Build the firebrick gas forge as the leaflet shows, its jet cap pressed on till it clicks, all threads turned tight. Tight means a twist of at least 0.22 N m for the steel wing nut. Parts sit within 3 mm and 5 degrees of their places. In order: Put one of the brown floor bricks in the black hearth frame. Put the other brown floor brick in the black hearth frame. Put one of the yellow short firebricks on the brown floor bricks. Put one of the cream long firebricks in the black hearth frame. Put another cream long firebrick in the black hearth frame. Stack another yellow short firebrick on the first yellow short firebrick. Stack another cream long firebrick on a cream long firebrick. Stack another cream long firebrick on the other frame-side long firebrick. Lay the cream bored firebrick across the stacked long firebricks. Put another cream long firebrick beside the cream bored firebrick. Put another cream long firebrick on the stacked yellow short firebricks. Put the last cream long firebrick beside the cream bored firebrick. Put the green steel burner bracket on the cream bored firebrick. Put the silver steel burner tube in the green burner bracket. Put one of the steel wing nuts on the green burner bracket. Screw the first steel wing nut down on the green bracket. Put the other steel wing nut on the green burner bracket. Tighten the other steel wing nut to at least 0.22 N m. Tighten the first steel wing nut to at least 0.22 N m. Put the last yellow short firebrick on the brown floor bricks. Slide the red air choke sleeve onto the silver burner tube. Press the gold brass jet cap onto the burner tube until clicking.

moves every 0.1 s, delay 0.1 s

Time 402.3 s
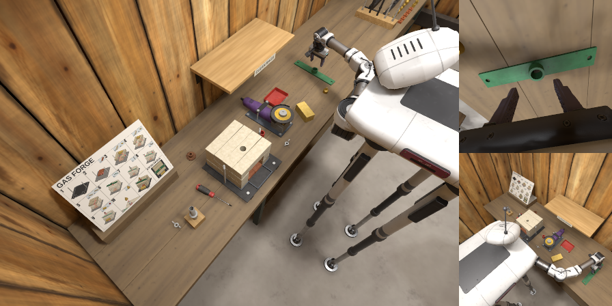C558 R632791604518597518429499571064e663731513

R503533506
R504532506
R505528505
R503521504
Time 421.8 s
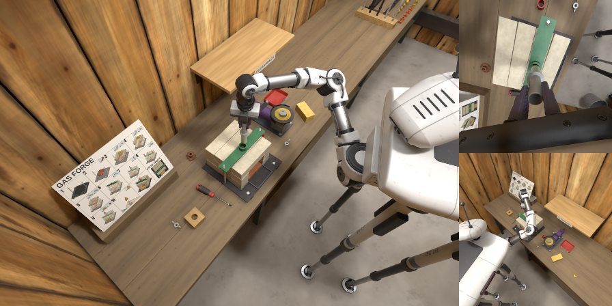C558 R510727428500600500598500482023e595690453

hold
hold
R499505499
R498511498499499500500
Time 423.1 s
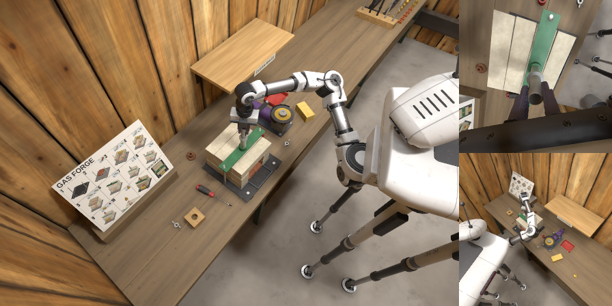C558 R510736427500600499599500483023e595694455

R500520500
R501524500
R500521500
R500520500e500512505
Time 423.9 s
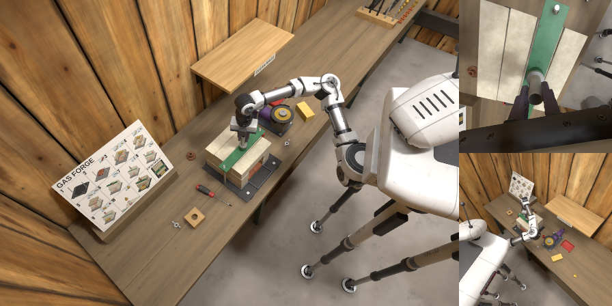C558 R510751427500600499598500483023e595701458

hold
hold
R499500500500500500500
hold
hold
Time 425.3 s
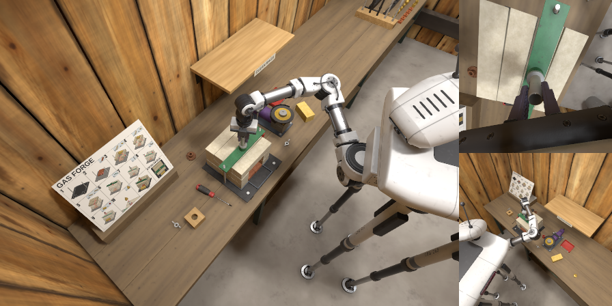C558 R510751427499600499598500483023e595701458

hold
hold
hold
R500490500
R500473501
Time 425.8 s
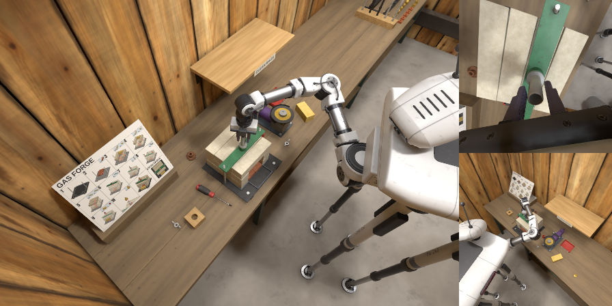C558 R510751427500600499598500483033e595700458

R496467495501497501500
R489475483502491502500
R481488471504487503512e475496490
R473499463505485504500e464510492
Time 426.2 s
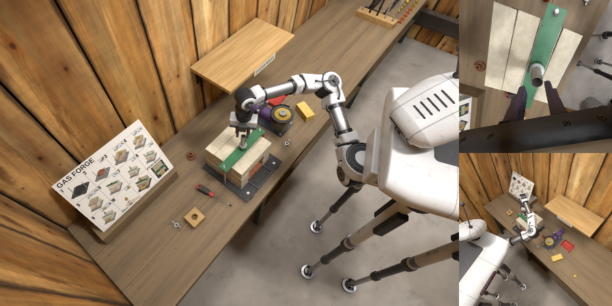C558 R507740423497600501600503491033e590695454

R469508460505484504500e459514490
R468514459505485504500e461509486
R469518460505486505500e464505483
R469520460505486505500e465505482
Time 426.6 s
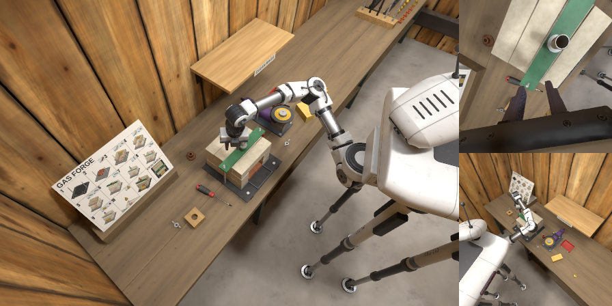C558 R494743405491599507599508514045e573700448

R469521461505487504500e464506479
R469521462506487504500
R469522462506487504500
R469523462506487504500
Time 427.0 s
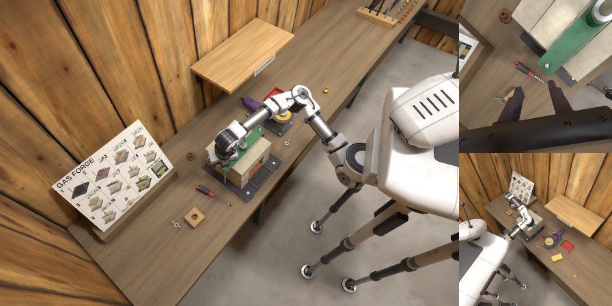C558 R481752389483598513593512534045e558702438

R469524463506487504500
R469524463506488504500
R470524463506488504500
R470525463507488503500
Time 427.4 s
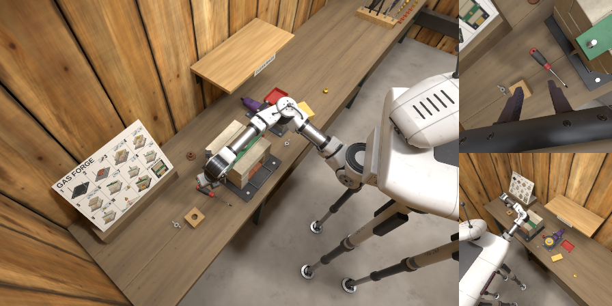C558 R468763373475595518585512552045e544706424

R470527465507488503500
R469527465507488503500
R470528467507488503500
R470529467508488503500
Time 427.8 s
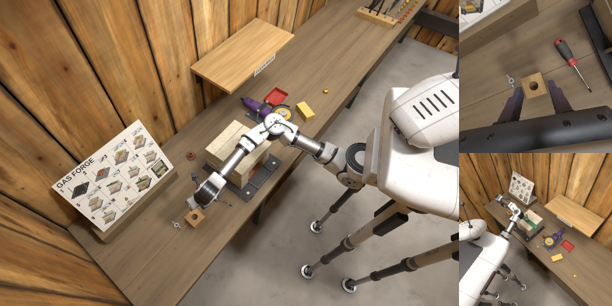C558 R455774357468592523574509567045e534713407

R470531471508489502500
R471531476507489502500
R475530484506491502500
R481526491505493502500
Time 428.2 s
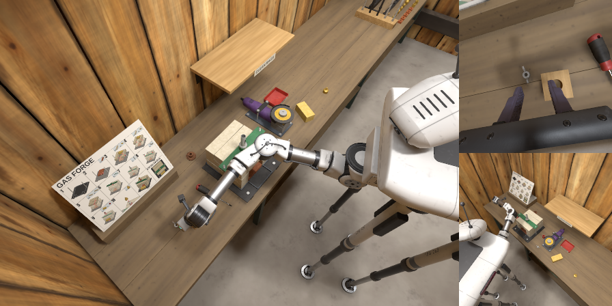C558 R443787345461588527561503579045e528722391

R488518497503495501500
R494508501
hold
hold
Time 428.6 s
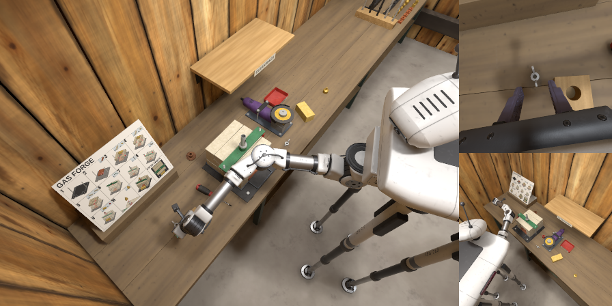C558 R438793344459587528557500582045e527725388

hold
R495511502
R490522505501500500500
R487530507
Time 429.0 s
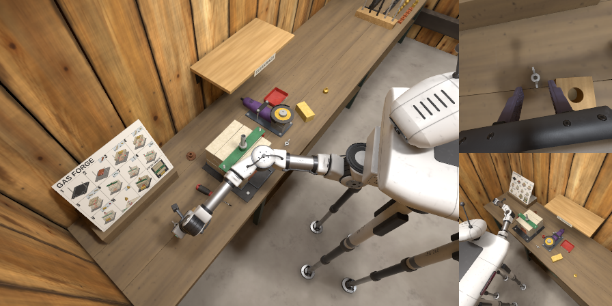C558 R436798345459587528557500582045e527728386

R486530508
R489525508
R492517506
R496509503
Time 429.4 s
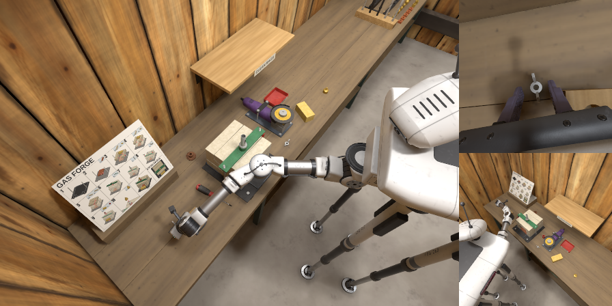C558 R431808348459587529557500582045e526736383

R498503501
hold
R500500500500500500468
hold
hold
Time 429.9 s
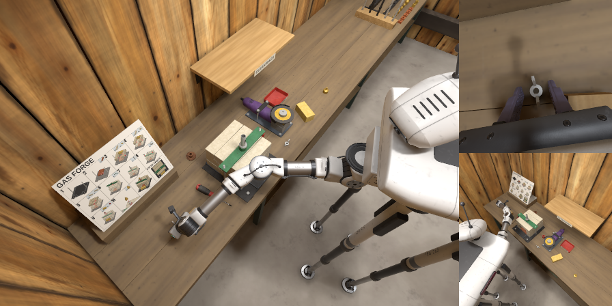C558 R431809348459587529557500582045e526736382

hold
hold
hold
hold
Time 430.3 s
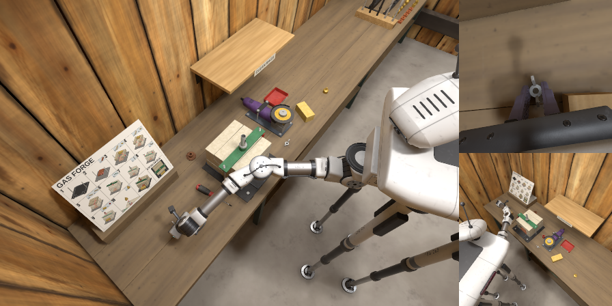C558 R431809348459587529557500582021e526736382

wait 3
R500491500
R500482500
R502469502499500501500
R505461505499501501500
